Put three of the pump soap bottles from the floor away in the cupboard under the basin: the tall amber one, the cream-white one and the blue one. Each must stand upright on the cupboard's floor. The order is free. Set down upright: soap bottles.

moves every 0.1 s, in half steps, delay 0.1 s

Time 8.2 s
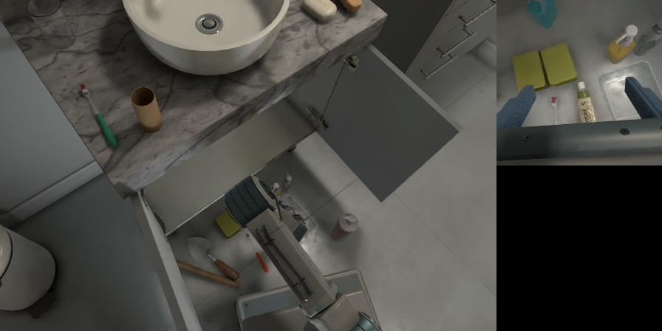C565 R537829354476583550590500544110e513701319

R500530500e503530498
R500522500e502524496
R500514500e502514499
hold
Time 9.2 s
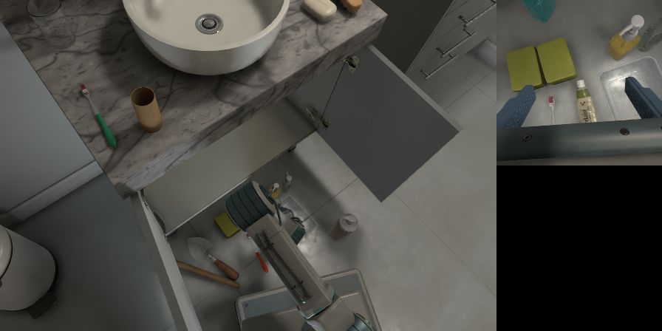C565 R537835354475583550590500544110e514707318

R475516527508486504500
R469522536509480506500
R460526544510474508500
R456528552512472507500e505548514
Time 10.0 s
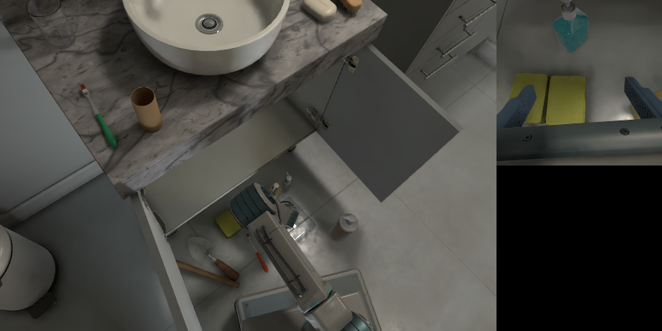C565 R519846374448571547567500574107e518725325

R450532561508470512500
R450534558508472512500
R452532550507476510500
R454528539506480508500
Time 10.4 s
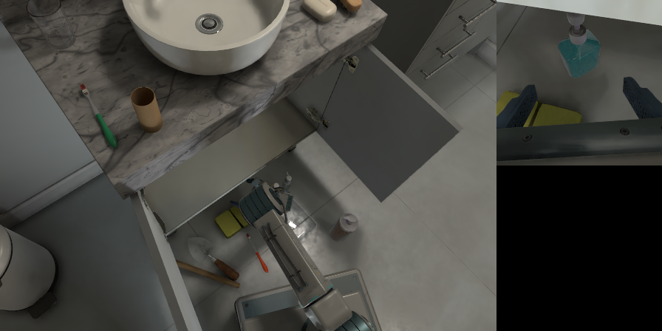C565 R509853387433564538550500587105e524739329

R463522530503486505500
R475516520502492503500
R488508511
hold
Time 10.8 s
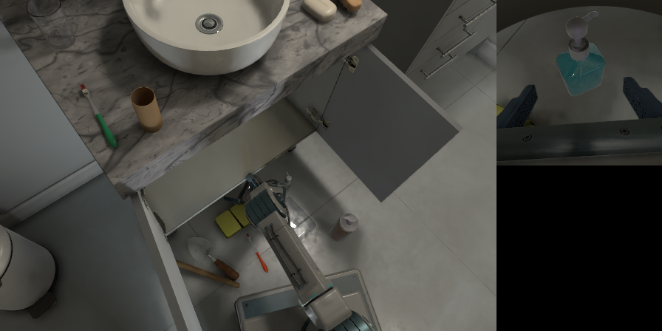C565 R503857391428561534543500590105e527746329

hold
hold
R489506505500498500500
R478512510501494502500
R465522517499492503500
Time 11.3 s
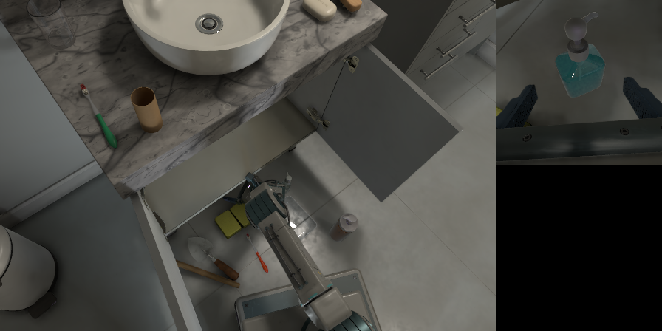C565 R501858392428561534542500591105e527748329

R457526522501490504500e509554492
R453530523502490503500
R455530519502492503500
R464522515501494502500
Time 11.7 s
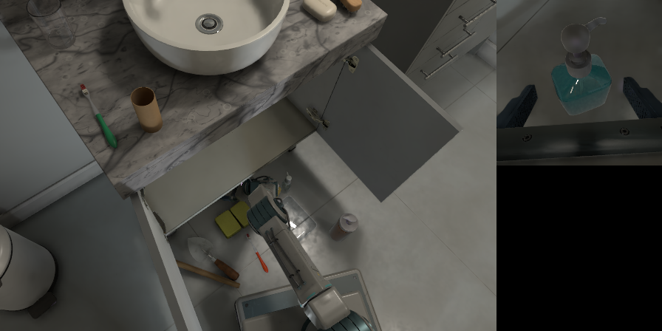C565 R492864397424559529536500593105e530760327

R474520511501494502500
R480514509501496502500
R486512505501496502500
R491504504
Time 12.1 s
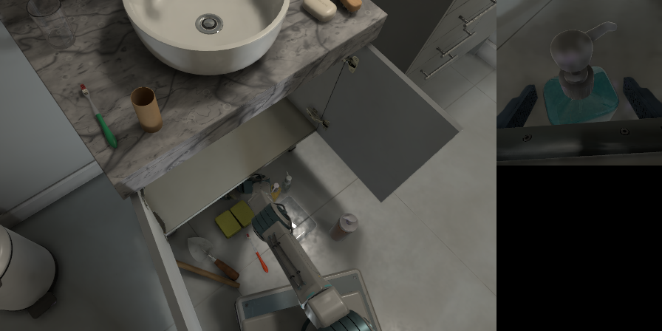C565 R486868399422557526532500595105e534768326

R498502501500500500500
hold
R500500500500500500460
R500500500500500500460
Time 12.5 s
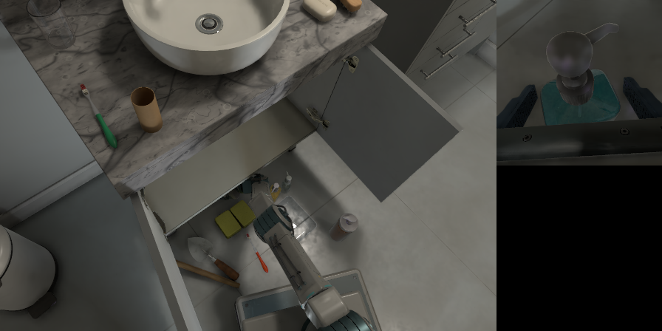C565 R485868399422557526531500595105e534769326

R500500500500500500460
hold
hold
hold
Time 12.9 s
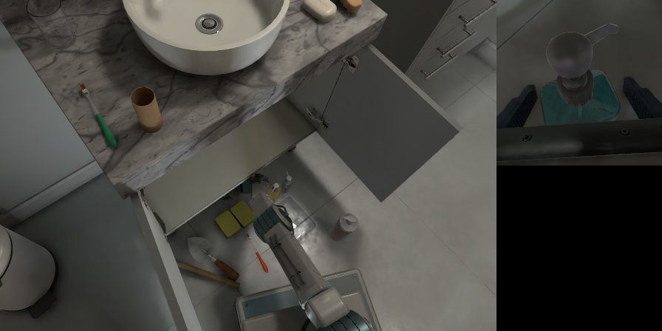C565 R485868399422557526531500595103e534769325

R500500500500500500474
hold
hold
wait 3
R504490492500502500504
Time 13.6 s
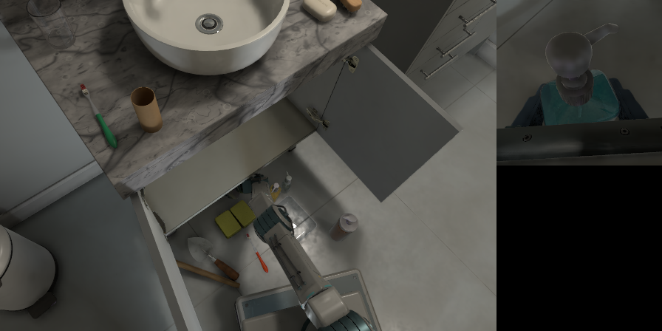C565 R485868399422557526531500595070e534769325

R510480483500504500500
R514466474500506500500
R520460462500510500500
R525448444500512500500
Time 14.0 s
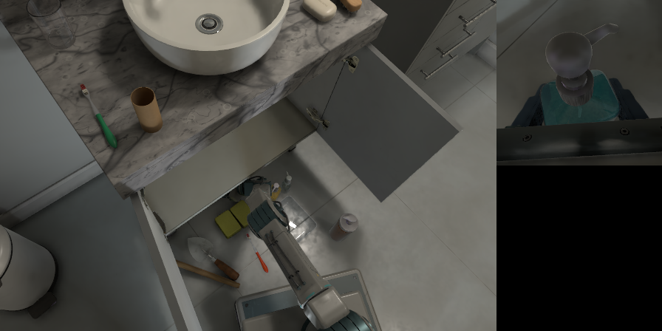C565 R489862394424557530536500593070e527756327

R532446430500514500500
R537452419500516500500e459420489
R541464414498516501500e467438487
R539462415498514501500e475446488
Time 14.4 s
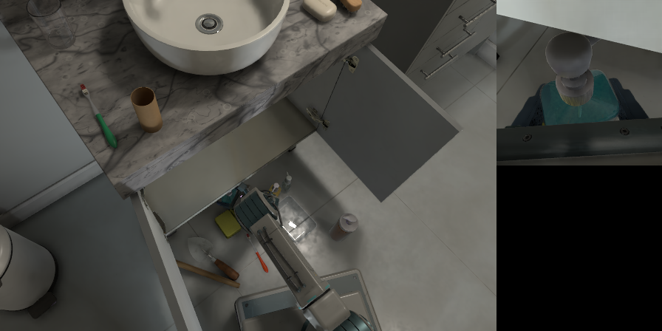C565 R497853377428558538547500588070e518738325

R532454422500514500500e477444487
R522434436500514500500
R511418449501512502500
R501404463501512502500e479406473
